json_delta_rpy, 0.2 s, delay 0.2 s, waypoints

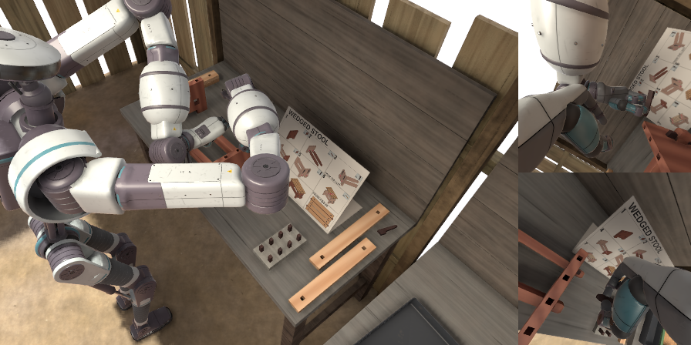R 591 -199 240, -54 -31 -78, 84 -24 -49, 0, tips 24 43 132, 28 70 135, 9 55 78. L 510 -125 342, 50 46 -74, -86 13 -50, 14, tips 21 -34 153, 23 -82 154, 9 -54 93. Base. Camera 53 -946 1323, 37 48 -79, 79 -61 0

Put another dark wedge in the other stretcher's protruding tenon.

{"right": {"position": {"x": -7.1, "y": 23.7, "z": 4.5}, "rotation": {"roll": -8.9, "pitch": 3.3, "yaw": -14.8}, "thumb": {"thumb_x": 0.9, "thumb_y": 5.2, "thumb_z": -2.3}, "index": {"index_x": 0.9, "index_y": -5.5, "index_z": -2.7}, "middle": {"middle_x": 0.0, "middle_y": 0.0, "middle_z": -0.1}}, "left": {"position": {"x": 11.9, "y": 2.5, "z": -28.8}, "rotation": {"roll": -0.2, "pitch": -0.5, "yaw": -0.1}, "thumb": {"thumb_x": -0.2, "thumb_y": 0.1, "thumb_z": 0.0}, "index": {"index_x": -0.2, "index_y": 0.1, "index_z": 0.1}, "middle": {"middle_x": 0.2, "middle_y": -0.4, "middle_z": -0.3}}}
